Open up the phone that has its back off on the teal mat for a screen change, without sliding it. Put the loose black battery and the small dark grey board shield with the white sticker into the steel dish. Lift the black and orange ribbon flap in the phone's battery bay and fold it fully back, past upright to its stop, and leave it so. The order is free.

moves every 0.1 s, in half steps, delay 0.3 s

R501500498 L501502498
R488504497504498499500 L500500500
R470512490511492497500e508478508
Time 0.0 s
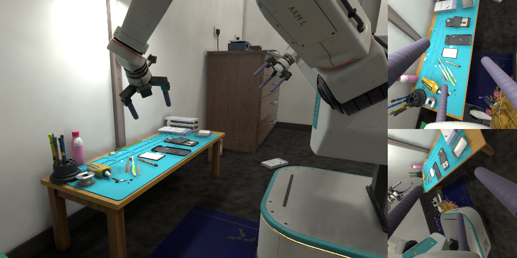C514 R584519572429568482508533594116e681550546 L461529458505568573599503490116e511453336

R445522482518486494500e516454517
R425530478522482493500e505444528
R415534478525480492500e488446538 L501502498
R410536479527480491500
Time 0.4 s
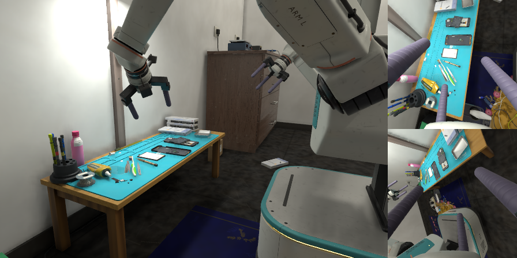C514 R579521572431570483505528596116e682547547 L461529458505568573599503490116e511453337

R410538481529480491500
R409536483531480493500
R415534484528480495500
R422530484524482494500
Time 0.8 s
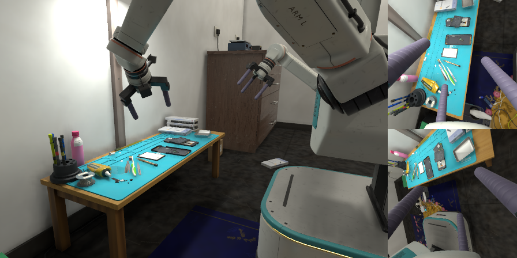C514 R560529567439578487491509599116e680534555 L461529458505568573599503490116e511453336

R426528483522484493500
R430526484522484495500
R433526487522484495500
R433526487522484495500e436412516
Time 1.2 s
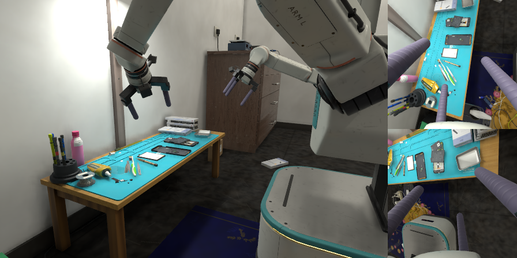C514 R541536564446584494476491597116e671515565 L461529458505568573599503490116e511453336

R431524486522484495500
R429526486522484495500
R427526485522482495500
R425528485524482494500
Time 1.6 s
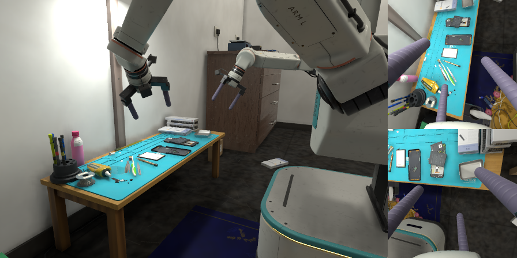C514 R527542561451587501463478590116e657493570 L461529458505568573599503490116e511453336

R422528484524482494500
R416528482524482494500
R414530482526480494500
R410530481529478493500
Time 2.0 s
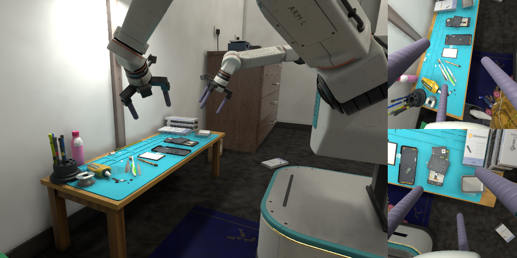C514 R510548557455589510450466580116e637477571 L461529458505568573599503490116e511453336

R409534483529480493500
R412540488525482492500
R419550493520484493500
R437562504514488495500
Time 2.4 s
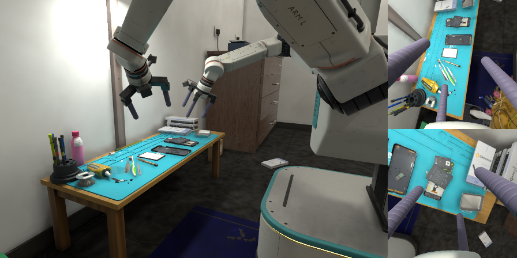C514 R494554554458589519438457565116e611468565 L461529458505568573599503490116e511453336

R456568511505494497500
R474558514
R483538510500500500500
R492518506
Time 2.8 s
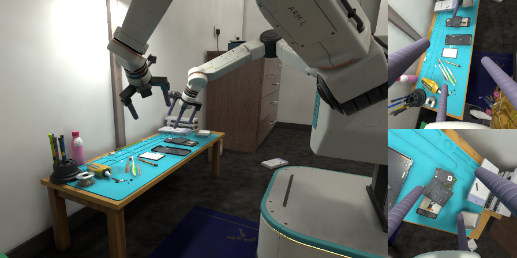C514 R476568553461588527428453550116e589470557 L461529458505568573599503490116e511453336

hold
hold
hold
R501500498
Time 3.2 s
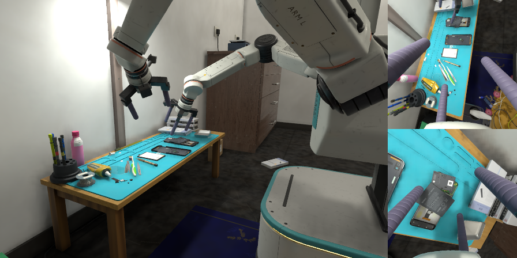C514 R473575555462588527427453551116e583475556 L461529458505568573599503490116e511453336

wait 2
R500504500
R496518501499502498500
R491536502497502495500
R489542501495502495500
R492540500
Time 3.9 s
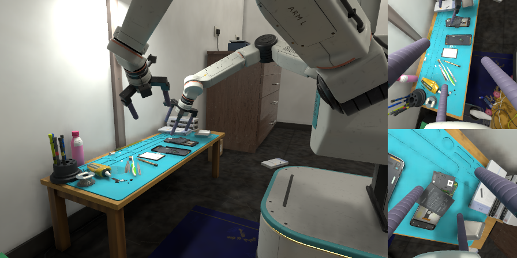C514 R473575555462588527428453550116e583475556 L461529458505568573599503490116e511453336

R496532501499502498500
R500524500
R501514498
hold
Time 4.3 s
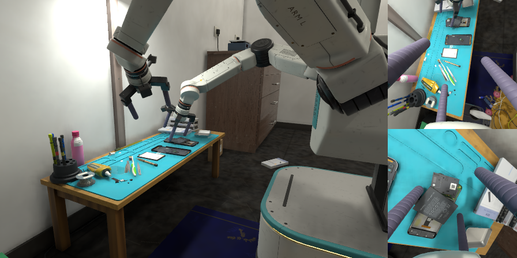C514 R471582556465590525427457553116e578481555 L461529458505568573599503490116e511453336

hold
R500500500500500500486
hold
hold
hold
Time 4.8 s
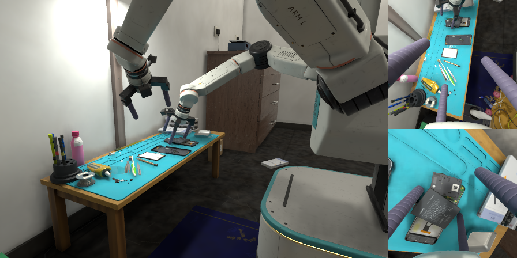C514 R471587556466591525427458554116e577483555 L461529458505568573599503490116e511453336

hold
hold
hold
hold
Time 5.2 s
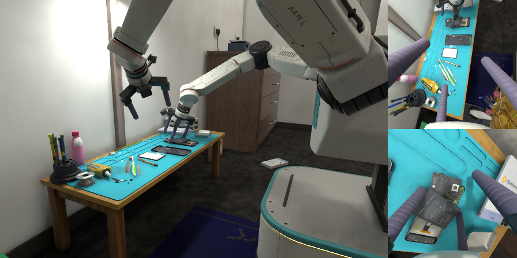C514 R471587556466591525427458554104e577483555 L461529458505568573599503490116e511453336

R498490499501498502500
R498472499503498505500
R501456502508498510500
R507448506512494518500
R522452520515488522500
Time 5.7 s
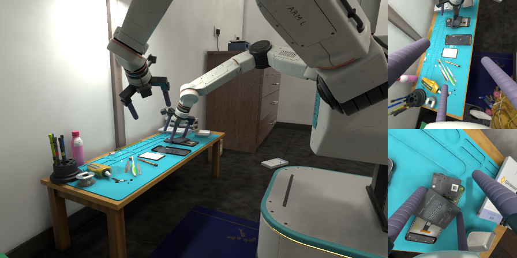C514 R470585556465590525427457553104e578482555 L461529458505568573599503490116e511453336

R543462540513482522500
R558474554511478520500
R561482559510478519500
R562490557508478517500
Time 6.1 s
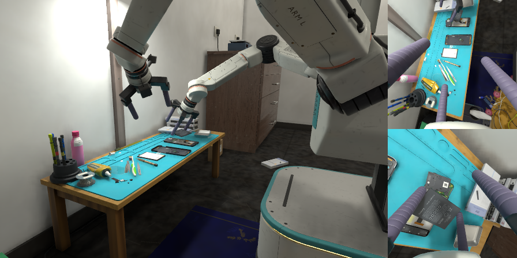C514 R474575559451582530430443543104e586476558 L461529458505568573599503490116e511453336

R562498557506478516500
R558502556505480514500
R556506556505480512500e598540519
R548506546503482511500e579538512
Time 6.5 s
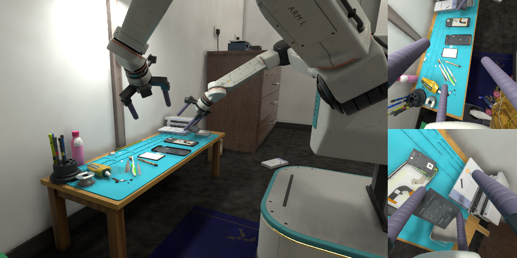C514 R486571571437573527433432529104e610478569 L461529458505568573599503490116e511453336

R538506535502488509500e559522505
R523500523503494505500
R510502509501498502500
hold
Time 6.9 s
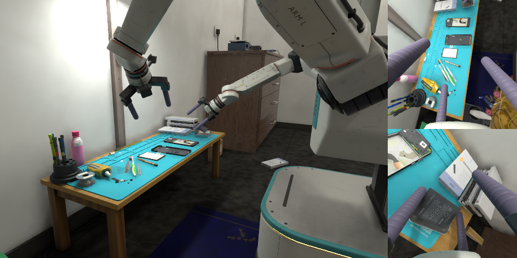C514 R499572583426565518437424516104e631486573 L461529458505568573599503490116e511453336

hold
hold
hold
R500510500
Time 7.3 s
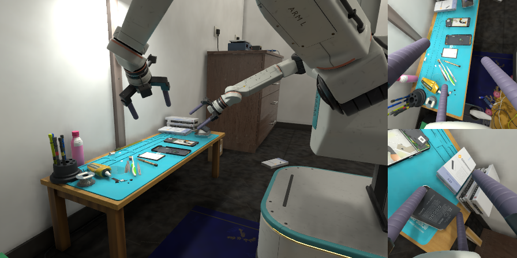C514 R501573585425564517438423514104e636488573 L461529458505568573599503490116e511453336

R501522498501500498500
R502524499
R502520499
R502516501
R500512500
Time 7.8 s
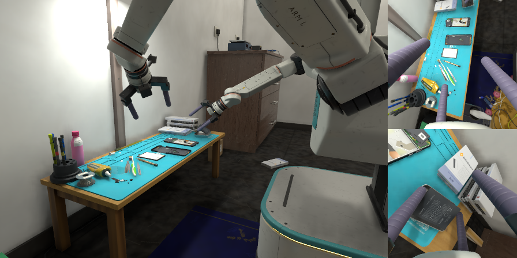C514 R501576585425564517437424514104e635488574 L461529458505568573599503490116e511453336

R500506500
hold
hold
R501500498500500500508
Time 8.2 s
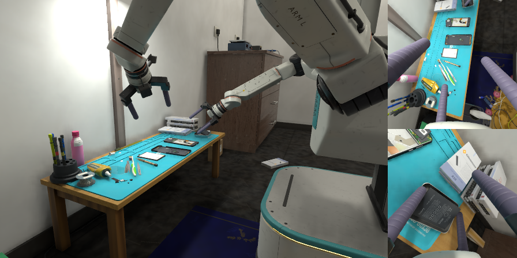C514 R501579585425564517437424514104e634490574 L461529458505568573599503490116e511453336

hold
hold
hold
hold
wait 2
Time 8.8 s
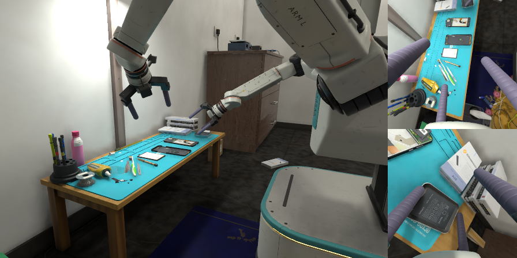C514 R501579585425564517437423514112e634490574 L461529458505568573599503490116e511453336

hold
R500488500
R498468499
R483458487499498496500
R459462469497498489500
R436470452498498485500e412440481
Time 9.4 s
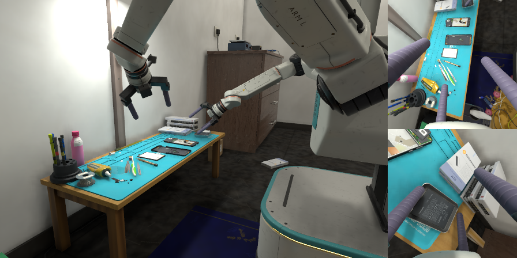C514 R501577585425564517437424514112e634490574 L461529458505568573599503490116e511453336

R425482445497498481500e404466481
R424496441495498478500e395476475
R424500441497498481500
R424506443496498483500
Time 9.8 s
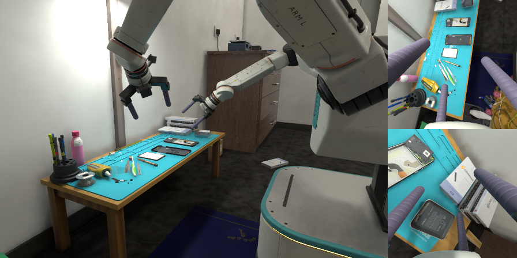C514 R490570578431571515431429515112e623479571 L461529458505568573599503490116e511453336

R427516446496496483500
R431522447496496483500
R434524450498498483500
R445520457500498485500
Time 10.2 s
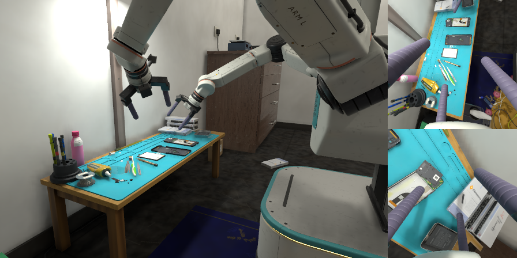C514 R473571566442581511421441516112e600474564 L461529458505568573599503490116e511453336

R461516467498498491500
R476510481499500496500
hold
R499498498500500500500
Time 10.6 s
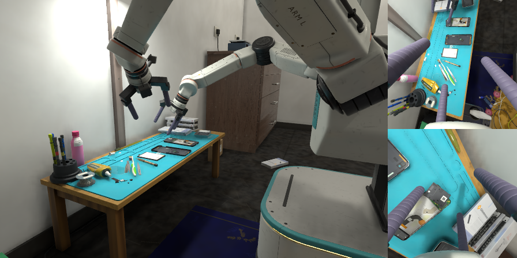C514 R460576556453588508414452515112e580478555 L461529458505568573599503490116e511453336

R502498501
hold
hold
hold
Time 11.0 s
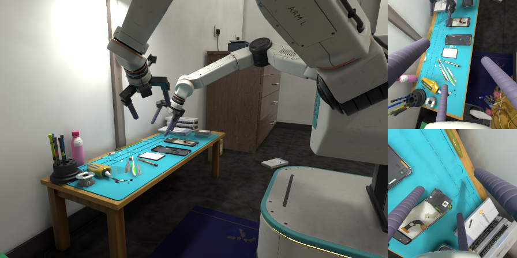C514 R458576554454589508413453516112e577480553 L461529458505568573599503490116e511453336

R496518501501500498471
R491536502500500494500
R490544499500500494500
R492538500501500496500
R498532501
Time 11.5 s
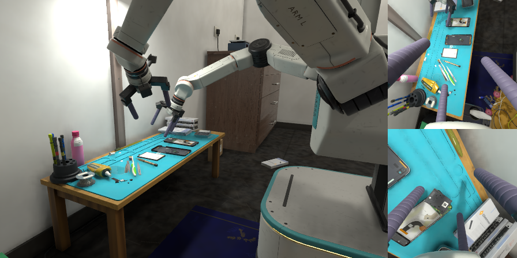C514 R457579555455589507412455516112e576481553 L461529458505568573599503490116e511453336

R500522500501500498500
R501512498
hold
hold
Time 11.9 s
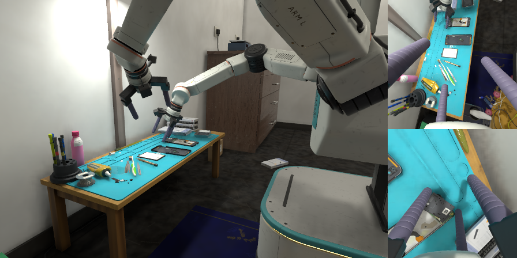C514 R456587555458590507411457516083e571486551 L461529458505568573599503490116e511453336

R501504498499500502489
hold
hold
hold
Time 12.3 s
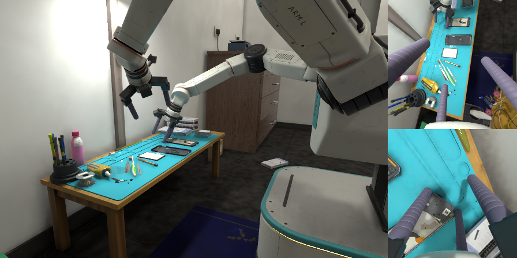C514 R456587555459591508411458515084e571487551 L461529458505568573599503490116e511453336

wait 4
R499494498
R501478496
R511458497498500506500
R525446498501500511500
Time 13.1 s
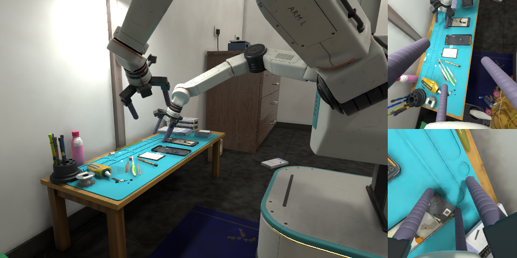C514 R456587555458591508411458516075e571487551 L461529458505568573599503490116e511453336

R545452510503500513500
R566466525502502515500
R581482538503502513500e588468542
R585488541503502513500e589474538
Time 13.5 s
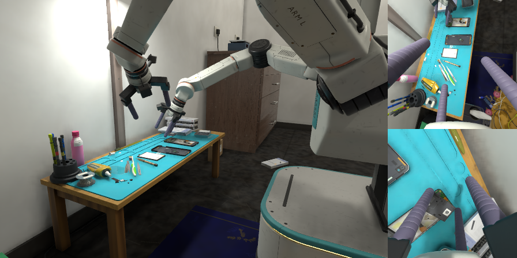C514 R460578555453588508413452515075e576481554 L461529458505568573599503490116e511453336

R580492543501502511500
R574498548500502508500
R567506551500502506500
R559510552501502504500
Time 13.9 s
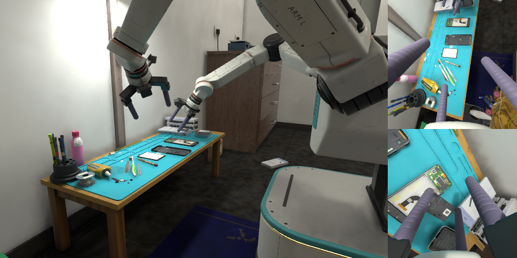C514 R475574562445583511419444515075e595473562 L461529458505568573599503490116e511453336

R554512555501502504500
R554512555501502504500
R546510547501502502500
R535508534501502502500
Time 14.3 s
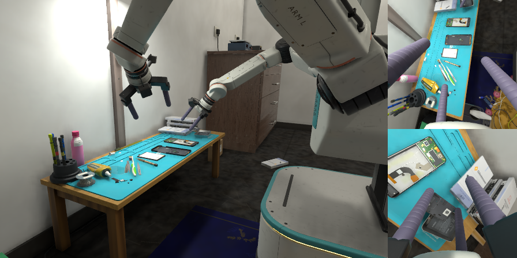C514 R491575574440579512423439516075e613475568 L461529458505568573599503490116e511453336

R520506520
R508502508
R501500502
hold
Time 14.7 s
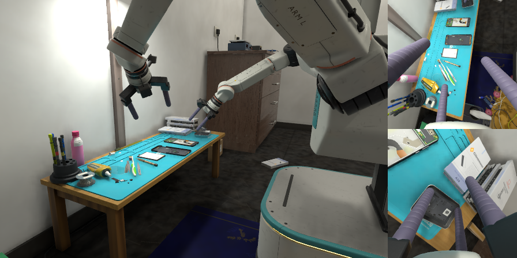C514 R500577583438578513424437517075e624479571 L461529458505568573599503490116e511453336

hold
hold
R501510498501502502500
R501520498503502505500
R502520499
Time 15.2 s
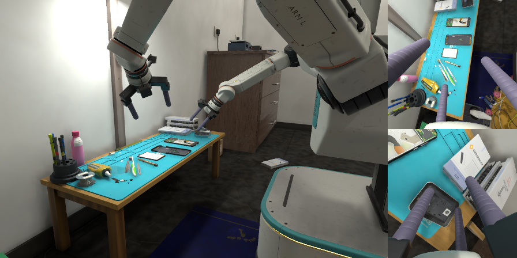C514 R501577584438578513424437517075e625479571 L461529458505568573599503490116e511453336

R502516499501500504500
R501514498501500504500
R502512499
R500504500
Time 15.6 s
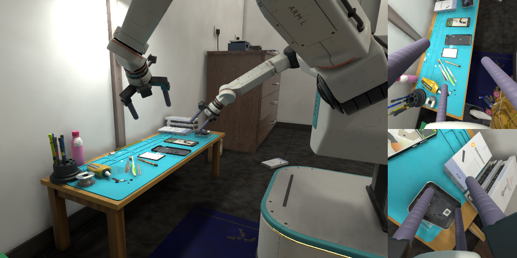C514 R501580584437576515426435517075e625481572 L461529458505568573599503490116e511453336

R500502500
hold
R501500498
R501500498499500502500
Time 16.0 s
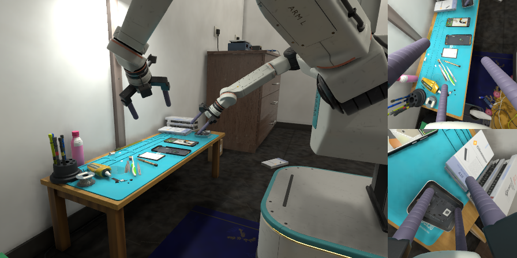C514 R501583584436575515427434517075e626483573 L461529458505568573599503490116e511453336

hold
R500500500500500500510 L501500498500500500460
L495502497497504503460
L489506493494508509460
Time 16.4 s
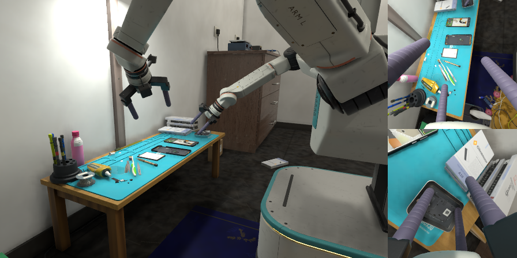C514 R501583584436575515427434517075e626484573 L461529458505568573599503490116e511453336

R501500498 L482510489490514514460
R501494498 L477512486487520517460
R503476497 L471512486484522521460
R502460494498500499500 L471512484484522523480
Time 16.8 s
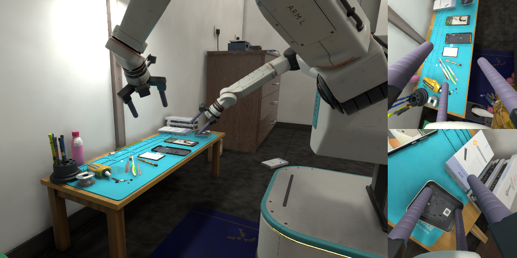C514 R501583584435575515427434517084e626484573 L460530458505570571599506487089e511452337

R494458484489502495500e505488497 L471510484484522521500
R484464473481504493500e494496498 L473512485485520519500
R476476465473506491500e476492496 L472512487484520521500
R469488459470506488500e460498496 L469512484484522523500
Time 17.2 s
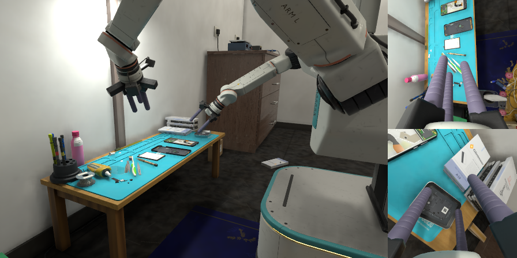C514 R501579584435575515427433517085e627481572 L455532455505577564595516472032e509451343

R468496457468506488500e455510499 L467512483482522522500
R468498457466506487500e455514499 L467512483482522522500
R465496458466506487500 L467512483482522522500
R466496456466506489500 L467514483482522522500
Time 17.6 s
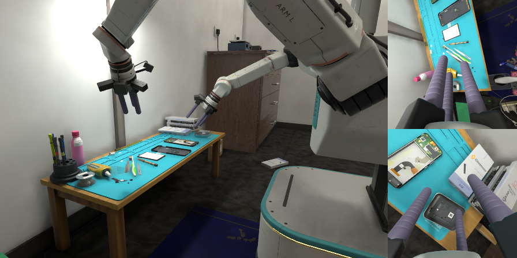C514 R496572577441581503424443532085e623480571 L447534452502585552584527453032e508450348

R466494456466508489500 L467510483484524523500
R466494456466508487500 L467510483484524523500e493502519
R467494458470506490500 L465510483484522523500e495502519
R472496464471506491500 L467512485482522522500e496498522
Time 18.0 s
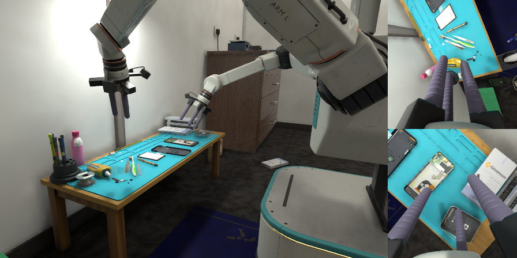C514 R490572569448584486421459546085e613483571 L441536449496591542571532437032e507448354

R478496472477504492500 L467510485482524522500
R485496479486502496500 L465510485484524523500
R492500490492502498500 L465510483483522525500
R499500496498500499500 L465508483483522525500
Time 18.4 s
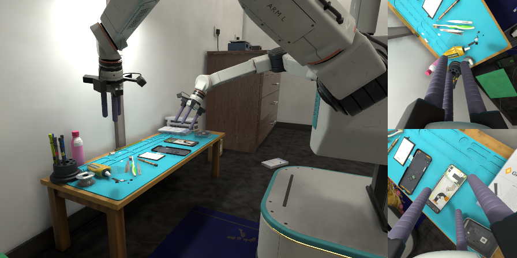C514 R482570559455582466422482560085e603487569 L432539445486594530550533420032e506449358

L467508485482522522500
L465510485482522522500
L466510487484524523500
L467508485484524523500e498504508
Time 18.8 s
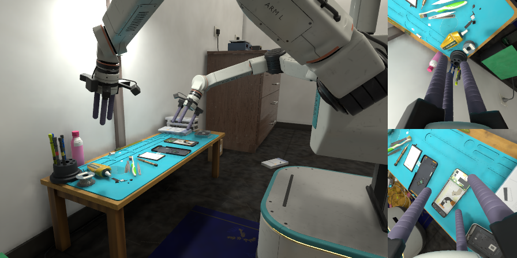C514 R479570556456581461422488562085e600489568 L425541442474594521529529409032e506448362

L465510485484522523500e497504510
L462512486484522523500e496502514
L460514488484522523500e494504517
L457520489484524523500e493508519
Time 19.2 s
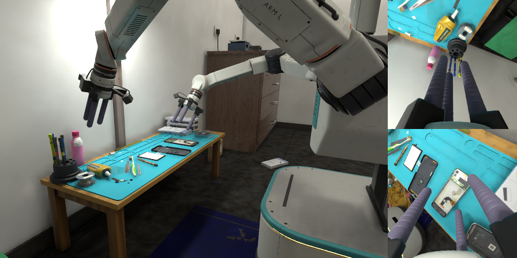C514 R479570556456581461422487561085e600489568 L417542439462591515508519402032e505448364

L452534494484520521500e485520525
L449550497490514516500
L454552501
L468542502499502504500
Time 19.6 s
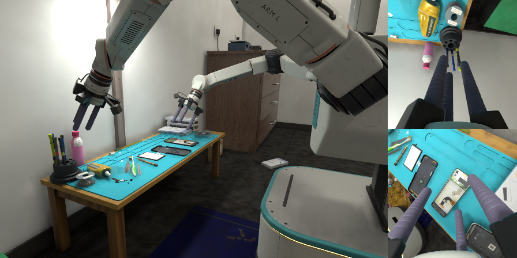C514 R480570556456581461422487561085e600489568 L409545437451586512490508401032e504449367

L483524502
hold
hold
hold
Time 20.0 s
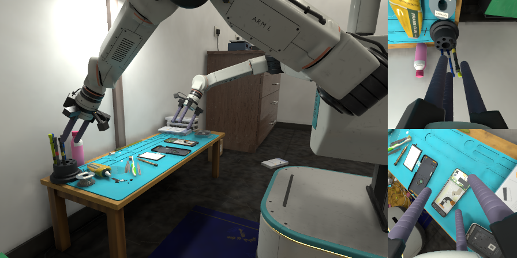C514 R479570556456581461422487561085e600489568 L398556437444582511481500402032e499457373

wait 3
L501502498
hold
hold
L492514500
L483528502
L481532501
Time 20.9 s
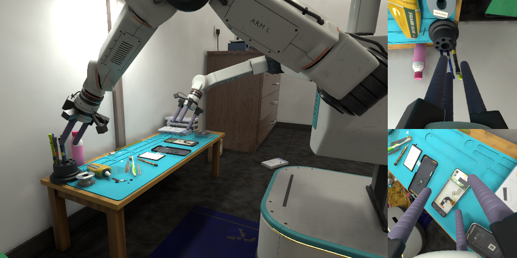C514 R480570556456581461422487561085e600489568 L398557437444582511481500402032e498457373

L483526502
L484524504
L484524504
L485524502
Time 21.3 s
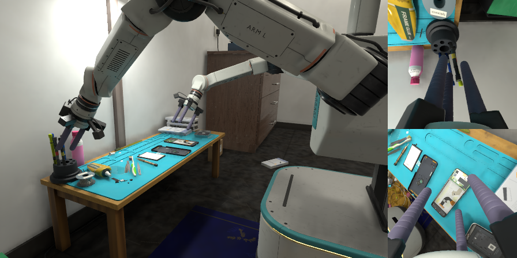C514 R480570556456581461422487561085e600489568 L395561437444582511481500402032e496461375

L487522501e489526503
L492514500
hold
hold
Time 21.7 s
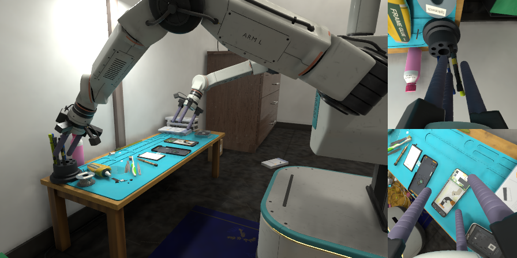C514 R479570556456581461422487561085e600489568 L391567438444582511481500402032e494466378

hold
R500500500500500500460 L500500500500500500468
R500500500500500500460
R501500498500500500460
R501500498500500500460 L501502498
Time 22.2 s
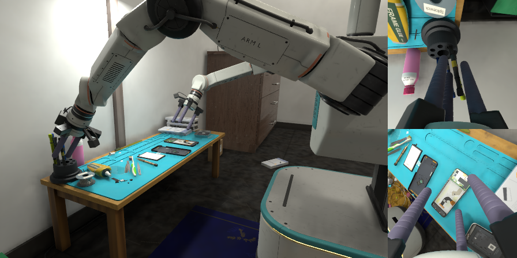C514 R479570556456581461422487561085e600489568 L390568438444582511481500402032e493468378

R501500498500500500463
hold
hold
hold
